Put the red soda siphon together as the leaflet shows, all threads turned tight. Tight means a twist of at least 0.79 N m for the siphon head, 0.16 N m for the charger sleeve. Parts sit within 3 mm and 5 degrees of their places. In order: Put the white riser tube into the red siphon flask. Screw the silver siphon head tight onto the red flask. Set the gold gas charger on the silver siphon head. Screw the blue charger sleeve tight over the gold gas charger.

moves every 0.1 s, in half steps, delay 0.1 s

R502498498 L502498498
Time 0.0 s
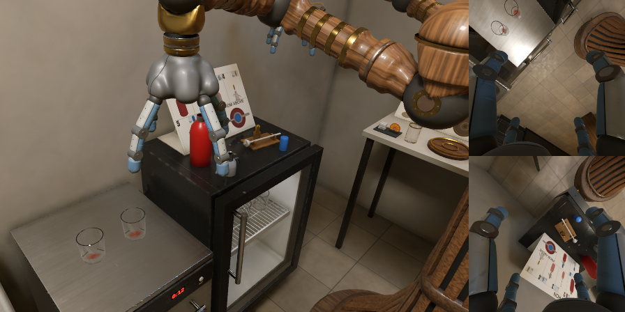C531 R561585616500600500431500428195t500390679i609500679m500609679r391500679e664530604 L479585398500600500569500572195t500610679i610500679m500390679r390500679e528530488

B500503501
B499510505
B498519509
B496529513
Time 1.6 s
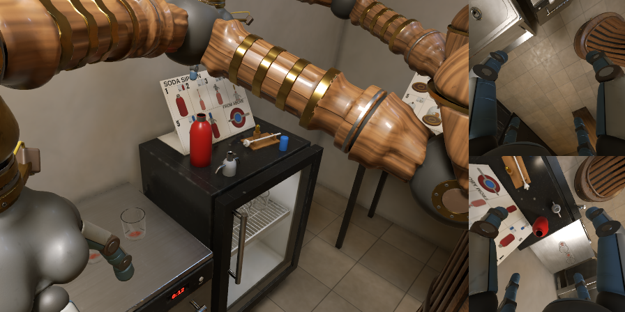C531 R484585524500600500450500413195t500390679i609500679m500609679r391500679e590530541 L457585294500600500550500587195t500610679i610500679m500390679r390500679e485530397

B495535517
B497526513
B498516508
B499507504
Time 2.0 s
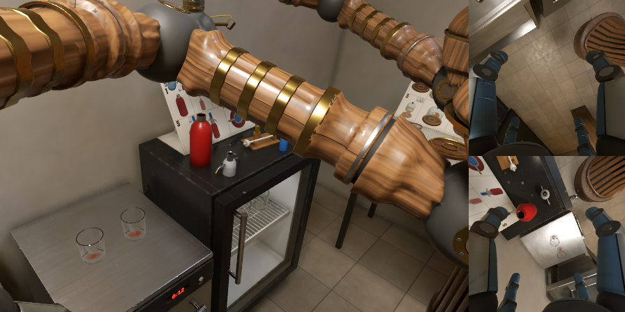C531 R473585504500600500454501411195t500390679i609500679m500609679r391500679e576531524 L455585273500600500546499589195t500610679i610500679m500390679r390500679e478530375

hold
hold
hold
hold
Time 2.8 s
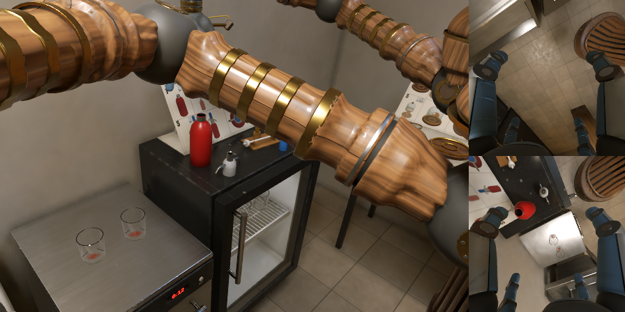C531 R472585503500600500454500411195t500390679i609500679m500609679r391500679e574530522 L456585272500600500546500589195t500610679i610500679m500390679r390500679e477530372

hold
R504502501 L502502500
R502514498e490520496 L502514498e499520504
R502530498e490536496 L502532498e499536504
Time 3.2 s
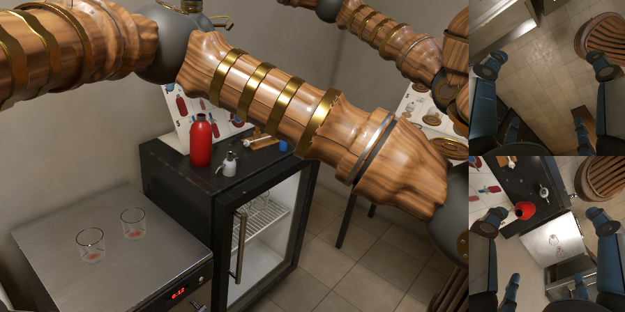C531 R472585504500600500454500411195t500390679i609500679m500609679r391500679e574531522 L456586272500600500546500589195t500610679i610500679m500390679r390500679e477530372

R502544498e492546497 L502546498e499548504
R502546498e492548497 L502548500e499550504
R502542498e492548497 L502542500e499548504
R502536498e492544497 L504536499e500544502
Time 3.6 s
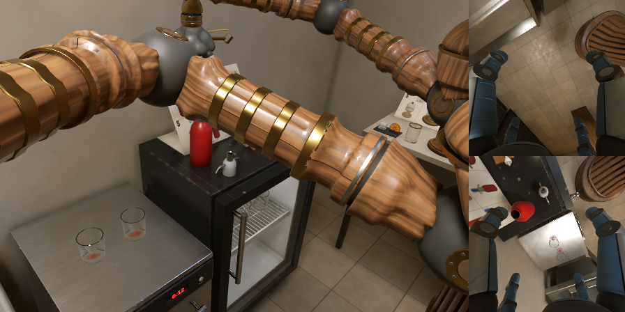C531 R472595503500600500454500411195t500390679i609500679m500609679r391500679e574539522 L456596272500600500546500589195t500610679i610500679m500390679r390500679e477538372

R504528499e491538494 L504528499e502538502
R504514499e491524492 L504514499e502524502
hold
R502496498
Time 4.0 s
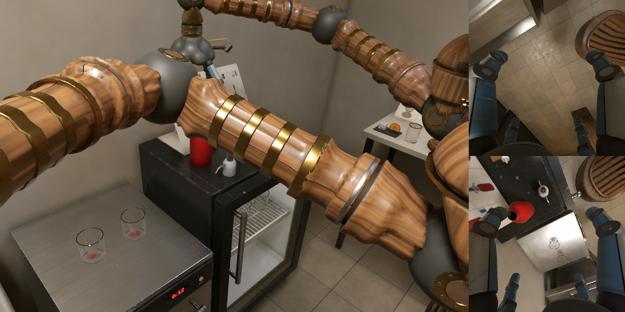C531 R472600503500600500454500411195t500390679i609500679m500609679r391500679e574546522 L456601272500600500546500589195t500610679i610500679m500390679r390500679e477546372

hold
hold
R502494500t500502500i498500500m500498500r502500500 L502500502498500502500t500498500i498500500m500502500r502500500
R503486505t500508500i492500500m500492500r508500500 L504500511495500503500t500492500i492500500m500508500r508500500
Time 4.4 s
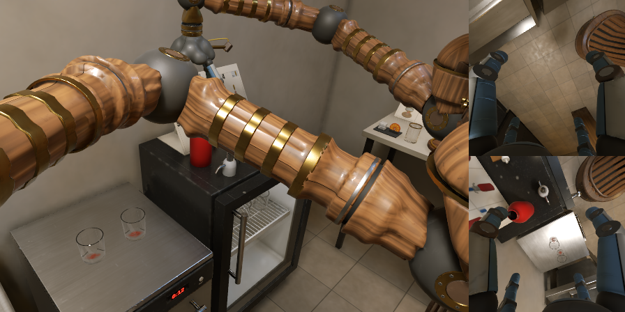C531 R472600503500600500454500411195t500390679i609500679m500609679r391500679e574546522 L456600272500600500546500589195t500610679i610500679m500390679r390500679e477545372

R504476511500502500500t500512500i488500500m500488500r512500500 L509504530493500507500t500488500i488500500m500512500r512500500
R507470519500506500500t500511500i489500500m500489500r511500500 L514512549492500509500t500489500i489500500m500511500r511500500
R509468530500512500500t500508500i489500500m500489500r511500500 L518524576494502509500t500492500i489500500m500511500r511500500e552532588
R511472542500518500500t500505500i489500500m500489500r511500500 L518534596497506508500t500495500i496500500m500504500r504500500e566534598
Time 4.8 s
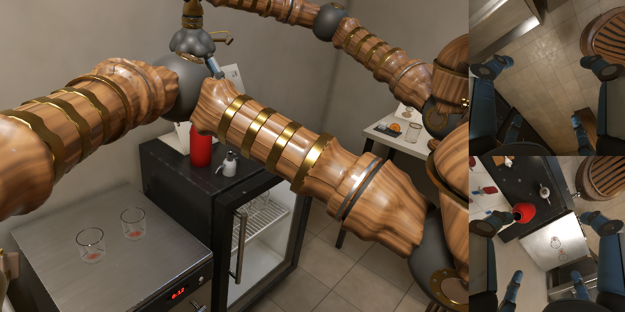C531 R472595506500600500451500413172t500404679i596500679m500596679r404500679e574544521 L457603280495600495546507589173t500596679i596500679m500403679r403500679e482549381

R515484553500526500500t500505500i489500500m500489500r511500500 L518540609504510503500t500495500i496500500m500504500r504500500e569534593
R520496562502534500500t500506500i489500500m500489500r511500500 L517544612511512498500t500498500i499500500m500501500r501500500e566526576
R525510565502536500500t500507500i489500500m500489500r511500500 L517546614515514494500t500498501i487500501m500513501r513500501e566516566
R531522568500538500500t500508500i489500500m500489500r511500500 L515544614517514493500t500502500i498500500m500502500r502500500e563512557
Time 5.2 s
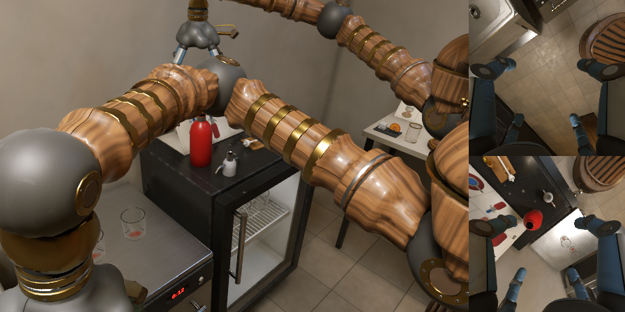C531 R476593519501600500434500425152t500411679i582500679m500583679r417500679e578542523 L461612304493600499552505585163t500591679i592500679m500408679r408500679e497555400

R538536573500538500500t500509500i489500500m500489500r511500500 L513542614517514493500t500499500e562512551
R542546574502538502500t500509500i489500500m500489500r511500500 L511542615517514493500t500488500i486500500m500514500r514500500e561510545
R546558573502538502500t500509500i488500500m500488500r512500500 L511542615519512493500t500499499i501500499m500499499r499500499e562506543
R553568570500536500500t500509500i488500500m500488500r512500500 L511540615519512493500t500496500i495500500m500505500r505500500e560508539
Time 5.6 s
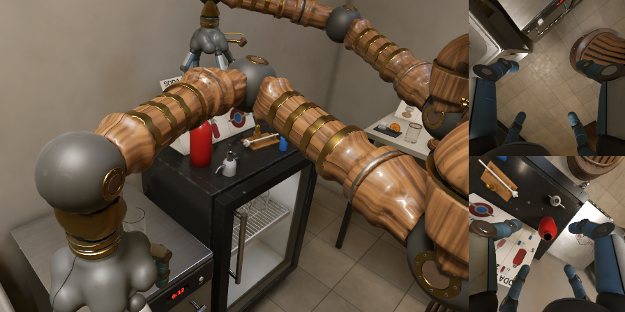C531 R484602536500600500415500447127t500422679i569500679m500569679r431500679e586546528 L463621331499599511561492579146t500585680i581500680m500419680r419500680e511557413

R556574566500536500500t500509500i488500500m500488500r512500500 L509540615519512493500t500504499i508500499m500492499r492500499e557508534
R560580563502536500500t500511500i487500500m500487500r513500500 L507538615519512495500e556506530
R564586555502534500500t500512500i487500500m500487500r513500500 L507536617519512495500e556502528
R564592551500534500500t500512500i487500500m500487500r513500500 L507536617519510495500t500501500e553500523
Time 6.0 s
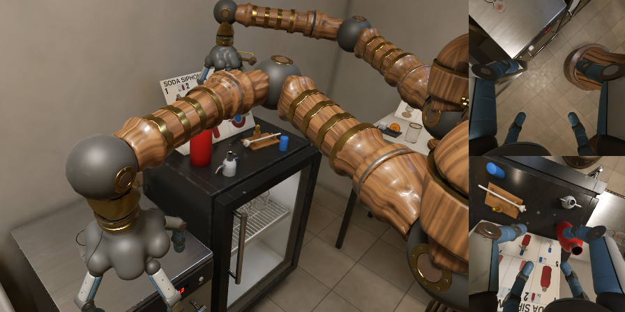C531 R496619551500600500404500473099t500435679i554500679m500554679r446500679e598554534 L465630357505597523567480572155t500588679i587500679m500413679r413500679e525559421

R565592546500534500500t500513500i494500500m500494500r506500500e548548516 L504536618519510495500e546500518
R564590539500534500500t500513499i495500499m500494499r506500499e548546514 L502534618519510495500e542498515
R560586530500534500500i498500499m500498499r502500499e545546512 L502532618521510495500e531494509
R556582526502532500500t500506498i487500496m500487496r513500496e539546509 L502530618521510495500e524464502
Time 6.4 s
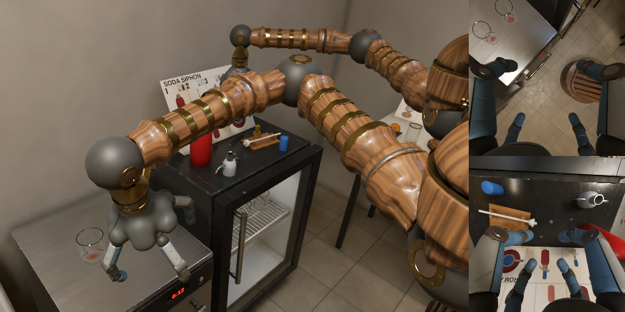C531 R510640561500600499400500499073t500451679i545500679m500544679r456500679e611563538 L467638385511593535571468563157t500589679i588500679m500412679r412500679e537559425

R550574519502528500500t500501500i498500500m500499500r501500500e534542506 L500530620521510495500e513458496
R542560513500522500500t500502500i498500500m500498500r502500500e526536504 L500526622521510495500e512480500
R531544507500512500500t500512497i487500495m500487495r513500495 L498526619523510496500e502500500
R522532504500506500500t500500501i503500501m500503501r497500501 L498526621523508496500e496506499
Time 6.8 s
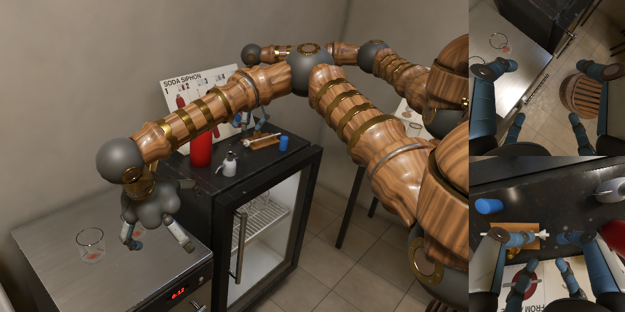C531 R520656566500600500402500518064t500455678i539500678m500540678r460500678e621572540 L468645412519586547574456552157t500589679i588500679m500412679r412500679e541553426

R512518500t500500501i501500501m500501501r499500501 L498524621523508494500e490508498
R506506499t500496502i510500503m500510503r490500503 L498522621525508494500
R502500498 L496522621527508496500
Ri504500501m500504501r496500501 L494522621527508496500e474522496
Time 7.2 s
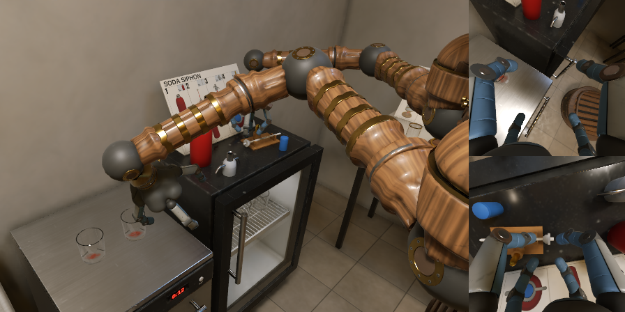C531 R522660566500600500402500519063t500457679i540500678m500540678r460500678e623574540 L468650440527576559574445538157t500589679i588500679m500412679r412500679e541555426

L494520621529508495500e465524492
L494518621532506493500e459528489
L492518620534506494500e461550491
L491514622536506494500
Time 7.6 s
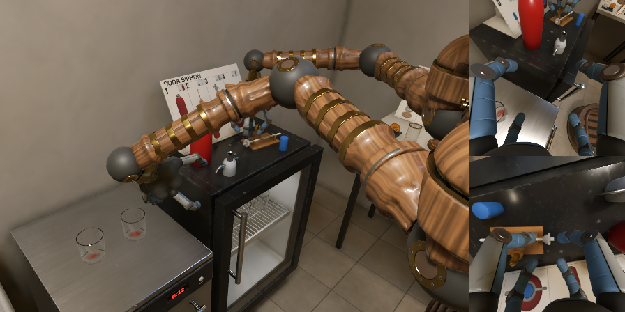C531 R522660566500600500402500519066t500457679i543500679m500543679r457500679e623575540 L467655467535561571573435521157t500589679i588500679m500412679r412500679e535560425

L492516620537506494500
R503498496 L492514618542506493500
L492512608546504492500
L490510594548502490500e438602461
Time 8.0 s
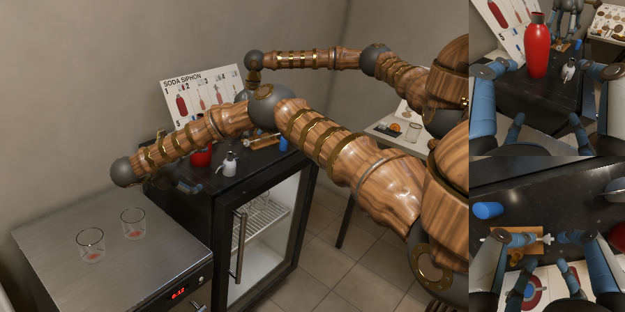C531 R523660566500600500402500519066t500457679i543500679m500543679r457500679e623574540 L467658495543538582569428497157t500589679i588500679m500412679r412500679e526573422

L491506576546500492500e450612459
L497504556544500491500e459620455
L498500534536498494500e469596458
L498500514523496496500e477568470
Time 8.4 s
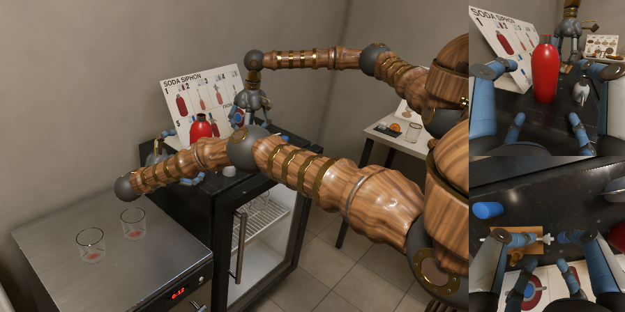C531 R522660566500600500402500519066t500457679i543500679m500543679r457500679e623574540 L466659511547508588563428472157t500589679i588500679m500412679r412500679e515595414

L498494502512496498500e483532481
L501498496
hold
hold
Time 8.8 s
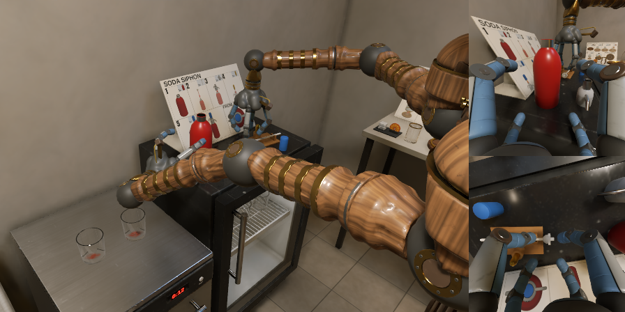C531 R523659566500600500402500519066t500457679i543500679m500543679r457500679e623574540 L466659513546500589563429468157t500589679i588500679m500412679r412500679e513602411

hold
hold
R501496494 L501496492
R501494494 L501494492
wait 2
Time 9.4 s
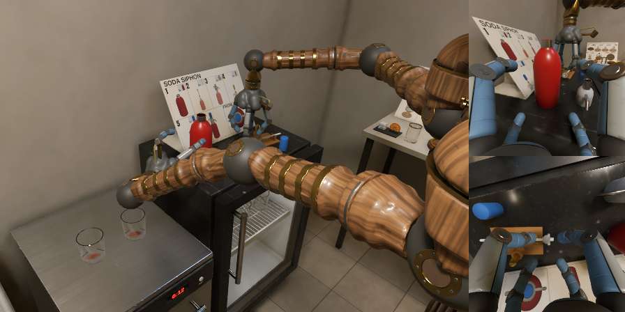C531 R522659566500600500402500519066t500457679i543500679m500543679r457500679e623574540 L466659512545500589563429468157t500589679i588500679m500412679r412500679e514601411

R501498496
hold
R501500496
R501506496 L503496494
R499516496502498500500
R497530493
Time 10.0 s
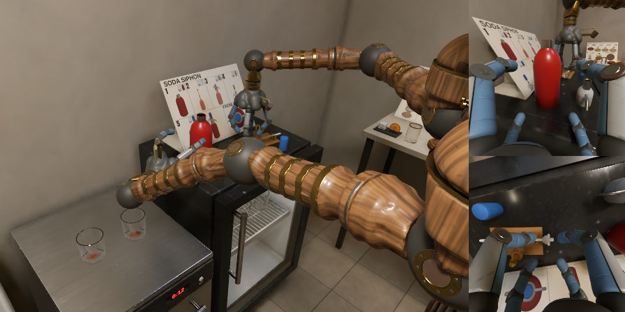C531 R522660566500600500402500519066t500457679i543500679m500543679r457500679e623575540 L466658512545500589563429468157t500589679i588500679m500412679r412500679e514601412

R497542493500498500500t500504500i496500500m500496500r504500500
R497546495t500505500i495500500m500495500r505500500e484530497
R498540498t500505500i495500500m500495500r505500500e486520498
R501526496t500505500i495500500m500495500r505500500e488518498
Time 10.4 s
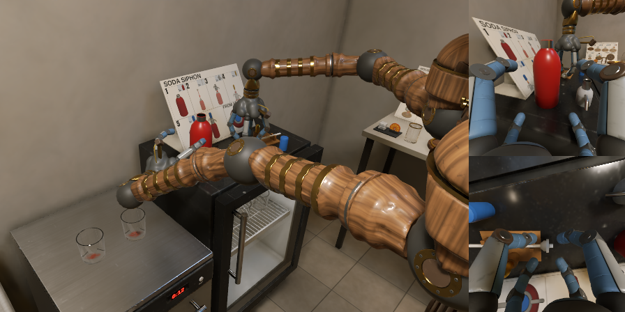C531 R522667565500600500402500518062t500459679i541500679m500541679r459500679e622580540 L466658512545500589563429468157t500589679i588500679m500412679r412500679e514601412

R501512496t500505500i495500500m500495500r505500500
Rt500505500i495500500m500495500r505500500
Rt500505500i495500500m500495500r505500500
Rt500505500i495500500m500495500r505500500
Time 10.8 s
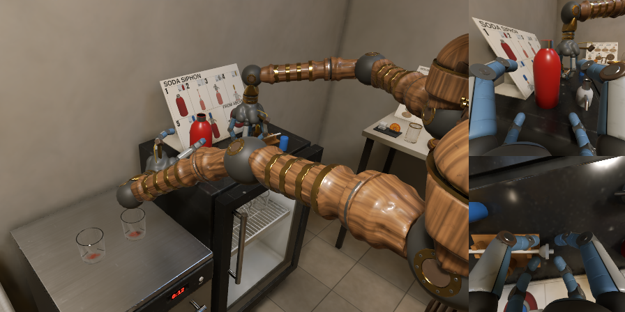C531 R521673565500600500402500518048t500466679i534500679m500534679r466500679e621582539 L466658512545500589563429468157t500589679i588500679m500412679r412500679e514601412

Rt500505500i495500500m500495500r505500500
Rt500505500i495500500m500495500r505500500
Rt500505500i495500500m500495500r505500500
Rt500505500i495500500m500495500r506500500
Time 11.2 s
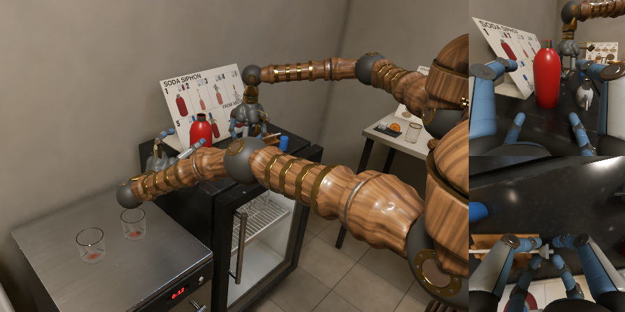C531 R521673565500600500402500518036t500473679i529500679m500529679r471500679e621582539 L466658512545500589563429468157t500589679i588500679m500412679r412500679e514601412

Rt500505500i494500500m500494500r506500500
Rt500505500i494500500m500494500r506500500
Rt500505500i494500500m500494500r506500500
R503496496t500500499i497500499m500494499r501500499
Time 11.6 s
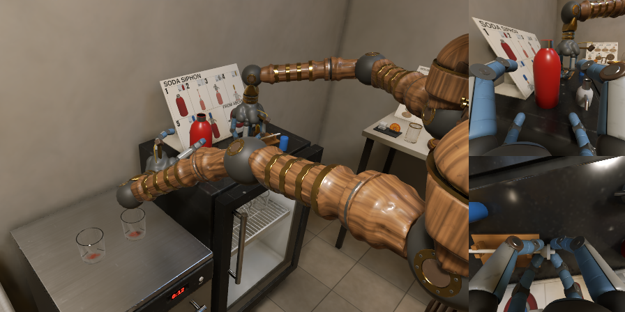C531 R521673565500600500402500518024t500479679i522500679m500522679r477500680e621582539 L466658512545500589563429468157t500589679i588500679m500412679r412500679e514601412

R502490498t500503498i495500497m500495497r505500497
R500480498t500506497i491500495m500491495r510500495
R500466498501502506500t500510495i489499494m499489493r514500493
R496450497502504514500
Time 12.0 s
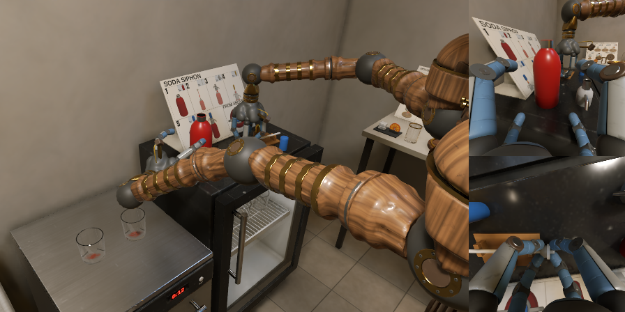C531 R522671565500600500402500518021t500479679i520500679m501520679r479500679e622581539 L466658512545500589563429468157t500589679i588500679m500412679r412500679e514601412

R492434499500508524500e544486501
R486420502500510535500t500508496
R475408502499512542500m498490495
R463398502498512548500e558514496
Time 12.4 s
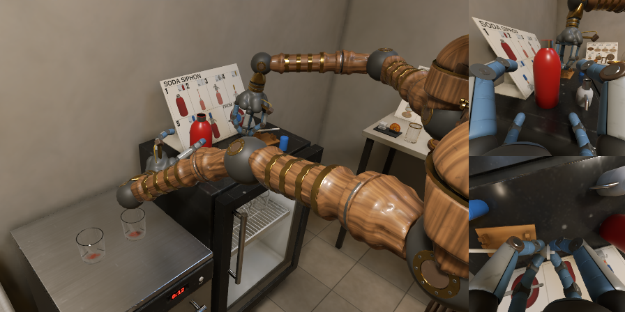C531 R519658566483598501404483523020t500480679i519501678m501519678r479500679e633578540 L466658512545500589563429468157t500589679i588500679m500412679r412500679e514601412

R456392499496512548500e548518494
R450390494494512546500e531520495
R447390489493510543500e521524495
R444390482493510543500i491497495e513528496
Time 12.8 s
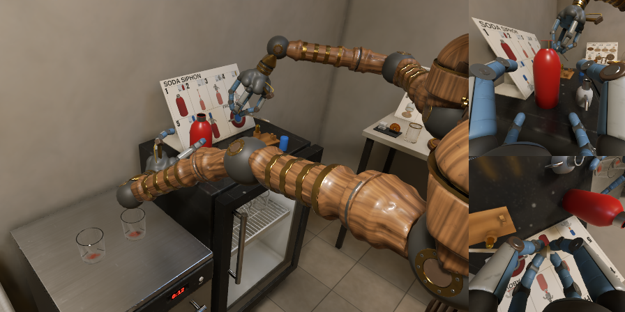C531 R508635566451587502418453532020t500480679i519501678m501519678r479500679e644580539 L466658512546500589563429468157t500589679i588500679m500412679r412500679e514601411

R445392478490510545500e511530496
R446394469488508545500e503536496
R448398461486506544500e499544496
R448402451484506546500e493552495
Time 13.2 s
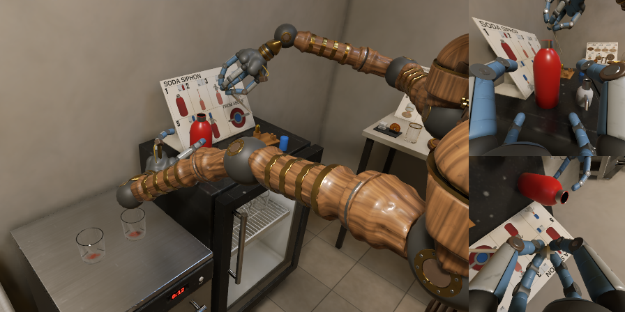C531 R496611562426568501439433542020t500480679i519500678m501519678r479500679e648584538 L466658512545500589563429468157t500589679i588500679m500412679r412500679e514601412

R451408441482506548500e491562492
R455416431479504549500t500509495i491497496m497491495r513499493e490578488
R462430425477504553500e487594482
R470444426475502551500
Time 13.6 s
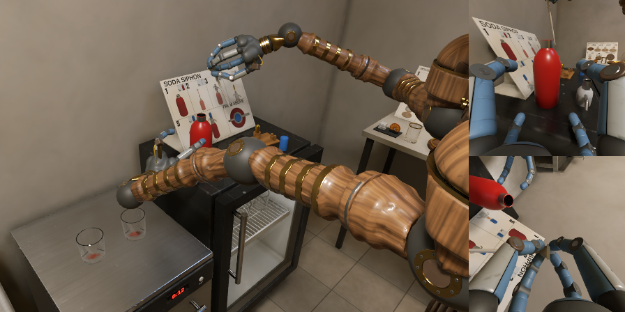C531 R484590550408539498466423554020t500480679i519500678m501519678r479500679e647595536 L466658512545500589563429468157t500589679i588500679m500412679r412500679e514601412

R479462432474502544500
R485478445478500535500
R491490460486500522500
R496496475492500511500
